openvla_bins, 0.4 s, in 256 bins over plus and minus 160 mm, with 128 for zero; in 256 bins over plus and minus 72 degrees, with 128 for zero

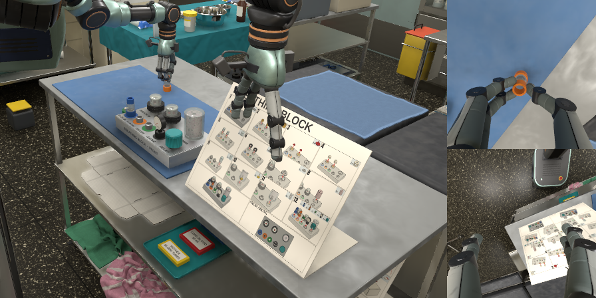R 58 -33 796, -6 86 51, -34 -50 80, 126, tips 0 -75 146, 12 74 147, -12 74 147. L -206 -268 1755, -6 86 51, 36 -46 81, 12, tips 0 14 145, 12 -16 146, -12 -14 146. Base. Camera 736, 6 -86 -51

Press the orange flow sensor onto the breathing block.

128 128 128 128 128 128 255 128 128 128 128 128 128 128 128 128 130 95 109 128 128 128 1 128 125 126 128 132 127 128 132 127 128 128 128
